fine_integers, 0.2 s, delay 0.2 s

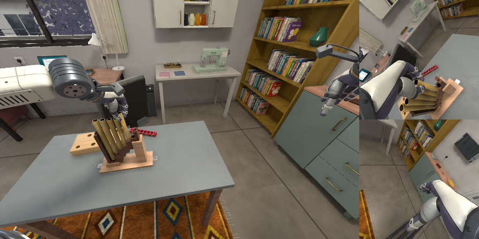R 625 -369 1121, 0 0 -100, 87 -50 0, 96, tips 15 -12 123, 21 106 124, 4 106 125, -13 107 122, -28 104 102. L 481 344 1051, 3 3 -100, -100 -8 -4, 9, tips 15 -35 124, 24 -58 125, 7 -60 126, -10 -43 56, -22 -42 51. Base. Camera 134 21 1360, 77 19 -61, 24 -97 0
62517,-36906,112054,27176,15740,1,9600,1494,-1202,12307,2111,10563,12425,395,10632,12533,-1255,10667,12163,-2813,10436,10223,48144,34368,105142,-22808,20963,-75,853,1519,-3521,12425,2394,-5767,12476,652,-5981,12552,-983,-4273,5598,-2198,-4200,5090,0,0,0

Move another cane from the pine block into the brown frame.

62524,-36931,112039,27178,15741,1,9600,1492,-1200,12307,2112,10562,12425,393,10631,12533,-1256,10666,12164,-2814,10435,10224,48141,34381,104056,-22771,20933,38,0,1540,-5118,11894,2210,-5087,12260,596,-4953,12118,-1002,-4250,5577,-2138,-4139,5097,0,3,1
